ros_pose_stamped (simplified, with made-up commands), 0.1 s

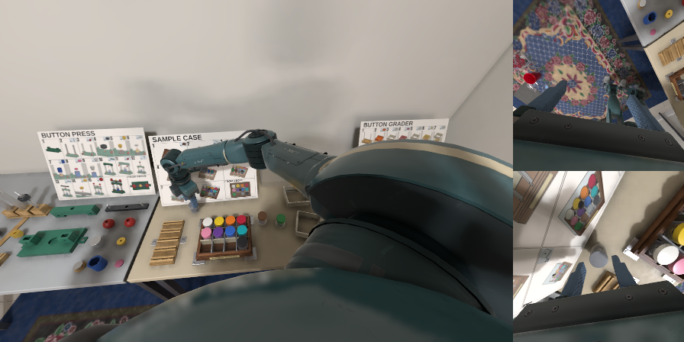R 573 -169 848, 0 0 -100, -100 -9 0, 48. L 373 338 1128, 0 0 -100, 0 -100 0, 110. Base. Head -45 43. Camera 88 -59 1405, 52 -52 -68, -71 -71 0
right_pose: {position: {x: 0.5730, y: -0.1685, z: 0.8477}, orientation: {x: -0.738, y: 0.675, z: 0.002, w: 0.001}}
right_gripper: {position: 0.0481}
left_pose: {position: {x: 0.3729, y: 0.3382, z: 1.1282}, orientation: {x: -1.000, y: -0.001, z: 0.000, w: 0.000}}
left_gripper: {position: 0.1100}
base: {forward: 0.0000, left: 0.0000, turn_left: 0.000}
head: {pan: -0.783, tilt: 0.750}

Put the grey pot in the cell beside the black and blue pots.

right_pose: {position: {x: 0.5721, y: -0.1677, z: 0.8353}, orientation: {x: -0.737, y: 0.676, z: 0.002, w: -0.002}}
